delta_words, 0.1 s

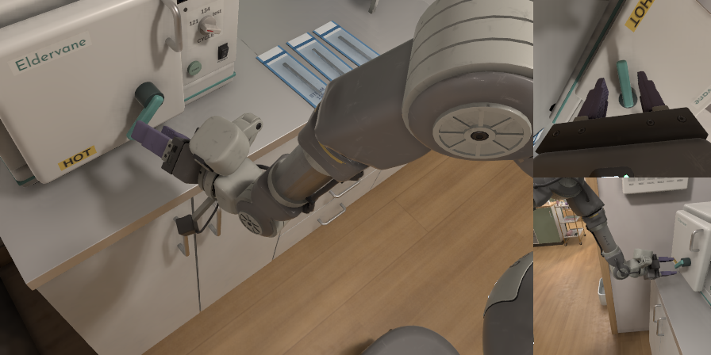R -117 548 435, -77 18 61, -54 -71 -46, 48. Camera 1549, 8 83 56, 99 -10 0

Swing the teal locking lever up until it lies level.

R left 19 down 2 away 17 tipaway 0
